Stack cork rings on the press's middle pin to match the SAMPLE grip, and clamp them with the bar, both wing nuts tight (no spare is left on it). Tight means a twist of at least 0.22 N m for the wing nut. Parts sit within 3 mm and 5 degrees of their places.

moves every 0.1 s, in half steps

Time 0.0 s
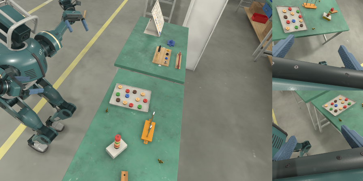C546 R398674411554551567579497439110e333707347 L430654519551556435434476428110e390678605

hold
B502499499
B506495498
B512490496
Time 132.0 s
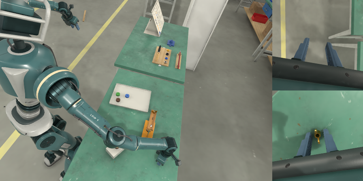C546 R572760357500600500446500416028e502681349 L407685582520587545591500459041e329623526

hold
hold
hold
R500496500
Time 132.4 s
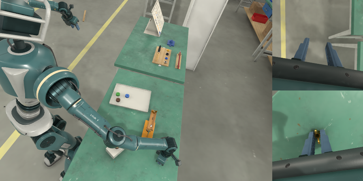C546 R572760357500600500446500416014e502681349 L407685582520587545591500459041e329623526

R500478500
R499456502
R496440509500496500500
R489434518500490500500
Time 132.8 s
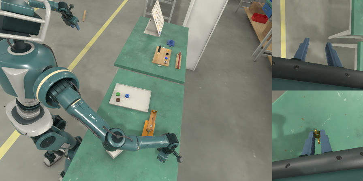C546 R572750359501600500448500414014e501676344 L407685582520587545591500459041e329623526

R486444521500480500500
R485460525499470502500
R482464530501466502500
R479462534502466501500e498476483
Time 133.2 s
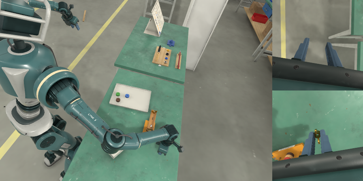C546 R568740365500600500468500405014e501669338 L407685582520587545591500459041e329623526

R478458536500466500500
R478458536500466500500
R480458536500466500500
R478458536500464500500
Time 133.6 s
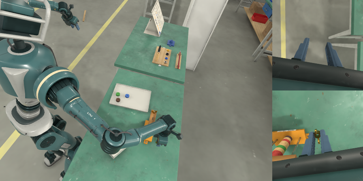C546 R564731373500600500494500400014e500663335 L407685582520587545591500459041e329623526

R478458536500464500500
R480462536502466501500
R481466532501466502500
R482472528499466502500
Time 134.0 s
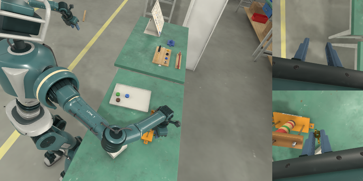C546 R559723380500600500520500402014e501657334 L407685582520587545591500459041e329623526

R485476525500466500500
R485478525500466500500
R477474541500468500500
R467472555500472500500
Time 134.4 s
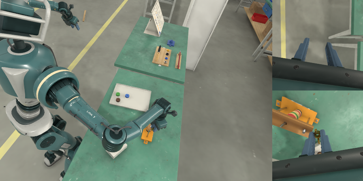C546 R555718388500600500544500410014e501658335 L407685582520587545591500459041e329623526

R471480546500478500500
R482492530500484500500
R492500514502492501500
R498500506
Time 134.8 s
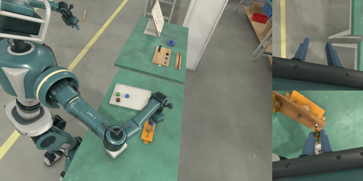C546 R551716394500600500553500415014e502661337 L407685582520587545591500459041e329623526

hold
R500500500500500500500
hold
R505508503
R509514506
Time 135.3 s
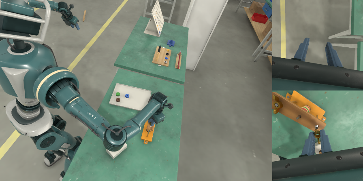C546 R552717394500600500553500415014e502662338 L407685582520587545591500459041e329623526

R507518506
R503520503
R501520502
R502516501
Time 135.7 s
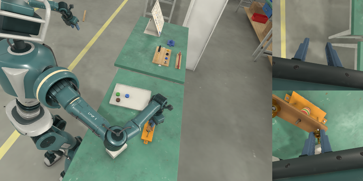C546 R553721395500600500553500415014e502666339 L407685582520587545591500459041e329623526

R502514501
R500512500
hold
hold
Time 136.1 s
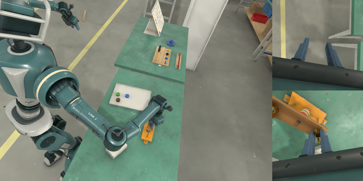C546 R553723395500600501553500415014e502667339 L407685582520587545591500459041e329623526

R498502499499542502500
R498502499499586502500
R498502499500604500500e497516503
R498502499500604500500
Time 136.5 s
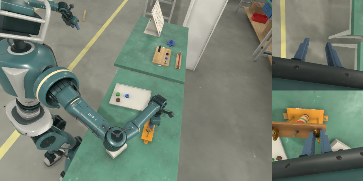C546 R553723395501600500495500400014e502668340 L407685582520587545591500459041e329623526

R499502498499606502500
R499502498499606502500
R499502498499604502500
R499502498499598502522
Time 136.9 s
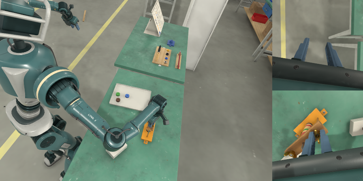C546 R553723395500600501426501432014e502671341 L407685582520587545591500459041e329623526

R499502498499562502500
R499502498499522502500
R500500500500504500500
hold
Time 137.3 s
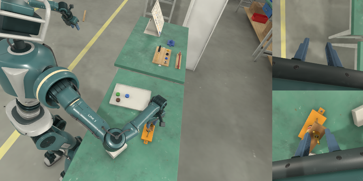C546 R553723395500600500415500448036e501672341 L407685582520587545591500459041e329623526

hold
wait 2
R506500479500490500500
R509500459500480500500e492478475
R497500456500476500500e488472468
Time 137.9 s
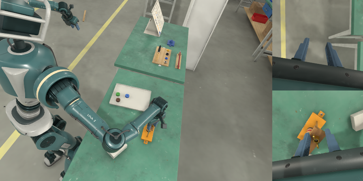C546 R554723391500600500419500441036e500669338 L407685582520587545591500458041e329623526

R481500464500476500500e481478464
R469500484500476500500
R463500500500476500500
R465500514498476499500
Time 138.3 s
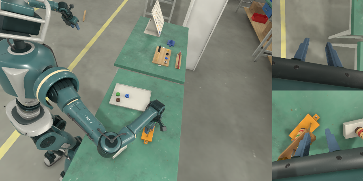C546 R548723387500600500431501428036e497667332 L407685582520587545591500459041e329623526

R471500523500476500500
R487500534499474502500
R507500537499476502500
R528498528500476500500
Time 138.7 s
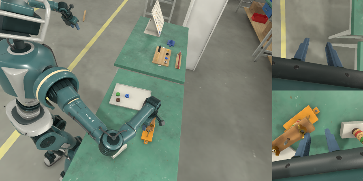C546 R546723393500600499445499416035e499665335 L407685582520587545591500459041e329623526

R539500518502476499500
R543500501502476499500
R543500487500476500500
R536500472500476500500
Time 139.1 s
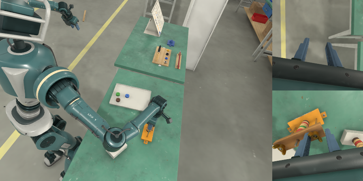C546 R554723393500600500462500408036e502669340 L407685582520587545591500459041e329623526

R524502465501478498500
R504500460501478498500
R487500461500476500500e486460465
R473500476498476499500e487460470
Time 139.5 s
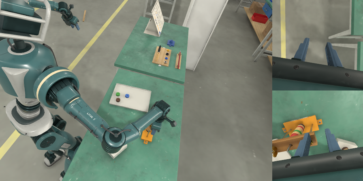C546 R556723386500600501479501402037e500663335 L407685582520587545591500459041e329623526

R466500495498476499500e491468479
R464500511500476500500
R466500520499476502500
R482500528499478502500e506500508
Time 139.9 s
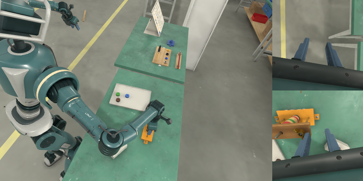C546 R549724387500600500496500400036e499659332 L407685582520587545591500459041e329623526

R500500533502480501500e510516517
R512500532502480501500e512536526
R528500526500478500500e514544535
R542500520500478500500
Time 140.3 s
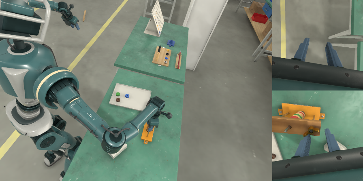C546 R551724393500600499512499401036e501665337 L407685582520587545591500459041e329623526

R549500511502478501500
R544500497502476501500
R533500476501476498500
R518500463501476498500
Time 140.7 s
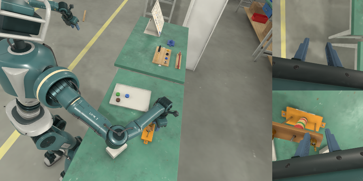C546 R560724392500600500530501405037e503669343 L407685582520587545591500459041e329623526

R498500462499478498500
R482500468498478499500
R469500475500476500500
R466500489500476500500
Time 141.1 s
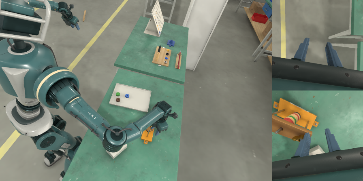C546 R557724385500600500546500411036e501660336 L407685582520587545591500459041e329623526

R464500511500476500500
R474500528499476502500
R490500539499476502500
R505502545502476501500
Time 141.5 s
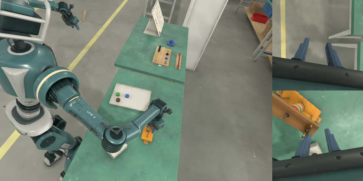C546 R552724390500600500561500421036e501661336 L407685582520587545591500459041e329623526

R522500541502476501500
R533500532500476500500
R542500520500476500500
R541500501500476500500
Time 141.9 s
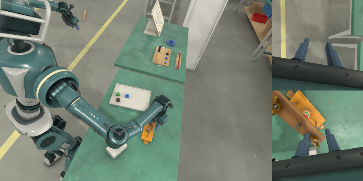C546 R559724396500600500575500434036e504671345 L407685582520587545591500459041e329623526

R534500482501476498500
R521500468501476498500
R503500464498478499500
R486500467500478500500
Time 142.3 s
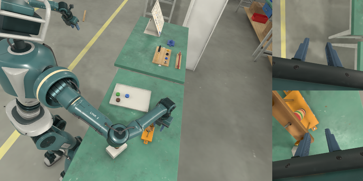C546 R563724391500600500585500448037e504669344 L407685582520587545591500459041e329623526

R475500471500476500500
R467500485500476500500
R463500509500476500500
R468502527500476500500
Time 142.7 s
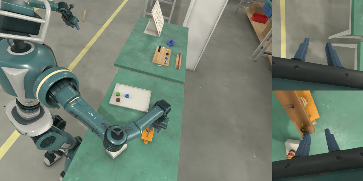C546 R557724388500600500593500464035e502662337 L407685582520587545591500459041e329623526

R483502539499476502500
R500500546499476502500
R511500551502476501500
R508500539502480501500
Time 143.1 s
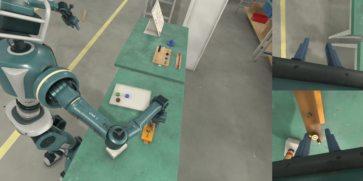C546 R556724397500600500598500482036e504669343 L407685582520587545591500459041e329623526

R494500513500490500500
R487500488e493492481
R488498476
R493500480
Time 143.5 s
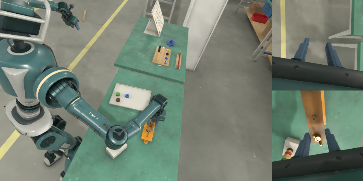C546 R554724396500600500599500486036e503668341 L407685582520587545591500459041e329623526

R496500491
R499500498
hold
hold
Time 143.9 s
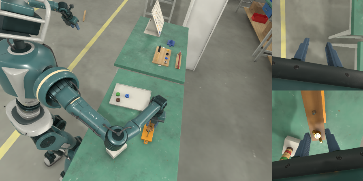C546 R553724395500600500599500486036e503667340 L407685582520587545591500459041e329623526

R500500500500500500464
hold
hold
hold
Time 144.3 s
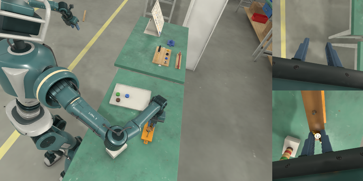C546 R553724395500600500599500486015e503667340 L407685582520587545591500459041e329623526

hold
hold
R500500500500520500500
R500500500500562500500
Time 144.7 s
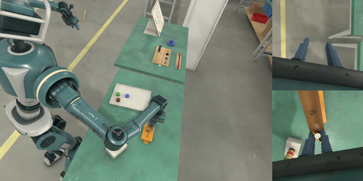C546 R553724395500600500597500474015e503667340 L407685582520587545591500459041e329623526

R500500500500592500500
R500500500500604500500
R500500500500606500500
R500500500500604500500e497516503
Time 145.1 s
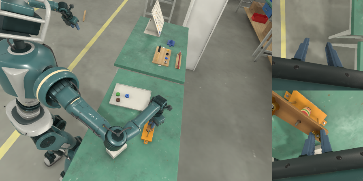C546 R553724395500600500551500414015e502668340 L407685582520587545591500459041e329623526

R500500500500606500500
R500500500500606500500
R500500500500606500500
R500500500500606500500
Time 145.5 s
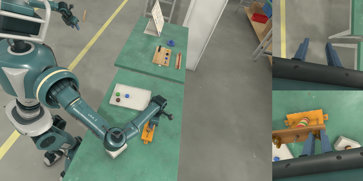C546 R553724395500600500476500403015e502671341 L407685582520587545591500459041e329623526

R500500500500586500500
R500500500500546500500
hold
hold
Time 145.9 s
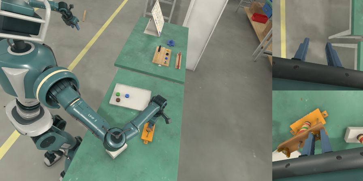C546 R553724395500600500450500413015e502672341 L407685582520587545591500459041e329623526

R500500500500504500527
hold
hold
hold
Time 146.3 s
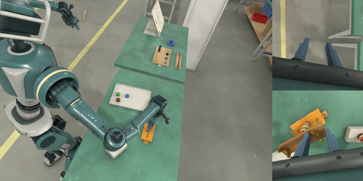C546 R553724395500600500449500414042e502672341 L407685582520587545591500459041e329623526

hold
hold
R500498500
R500480500
R498454499
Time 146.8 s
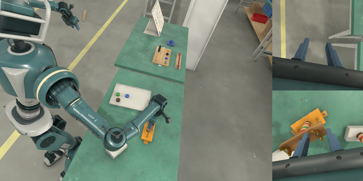C546 R553721395500600500448500414042e502671341 L407685582520587545591500459041e329623526

R492428498497500495500e503474490
R486410496493500488500
R481404493490500483500e500436475
R477406492489500480500e499414473
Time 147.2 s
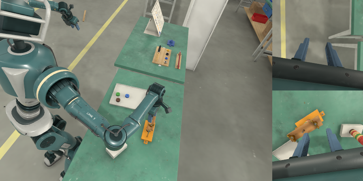C546 R550702394510599494449500414042e502662337 L407685582520587545591500459041e329623526

R479424494490500483500e497424481
R485446496493502488500e497448487
R493472496
R499490498499500498500
